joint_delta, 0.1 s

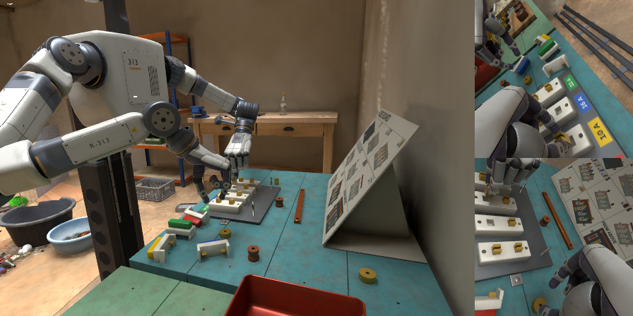R joints 20 50 -31 123 55 -69 0, 451 -178 897, 0 0 -100, 69 72 0, 13, tips 15 27 124, 15 66 126, 6 43 74, -10 41 66, -21 39 60. L joints 50 41 -71 114 74 -60 -24, 409 41 873, 0 1 -100, -3 100 1, 2, tips 15 -35 124, 16 -60 125, 7 -45 63, -10 -43 56, -22 -41 51. Torso joints 725. Base. Camera 734 -684 1138, -38 89 -25, 92 38 -5

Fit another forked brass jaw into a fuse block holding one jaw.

R500500500500500500500499t500500500i500500500m500500500r500500500l500500500 L497498498499497503498498t501490497i501508498m500500500r500500500l501501501 B500500500
